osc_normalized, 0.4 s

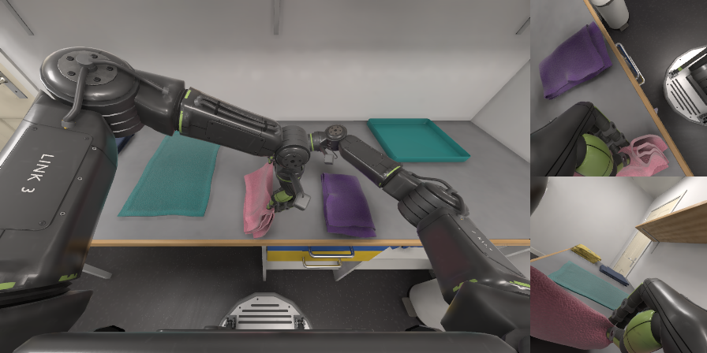R 563 -26 911, 0 58 -82, 14 81 57, 0, tips 16 34 124, 21 49 125, 4 49 127, -13 47 122, -28 49 110. L 367 -29 911, 0 57 -82, -15 82 56, 1, tips 13 -31 124, 21 -48 125, 3 -48 126, -13 -47 122, -28 -49 110. Base. Head 0 49. Camera 102 -2 1350, 66 0 -75, 0 -100 0

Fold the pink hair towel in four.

[0.000, -0.055, -0.043, -0.006, 0.001, 0.000, 0.99, 0.000, 0.000, 0.000, 0.000, 0.000, 0.000, 0.000, 0.000, 0.000, 0.000, 0.000, 0.000, 0.000, 0.000, 0.000, 0.000, -0.058, -0.041, -0.008, 0.000, 0.000, 1.00, 0.000, 0.000, 0.000, 0.000, 0.000, 0.000, 0.000, 0.000, 0.000, 0.000, 0.000, 0.000, 0.000, 0.000, 0.000, 0.000, 0.000, 0.000, 0.000, 0.000]
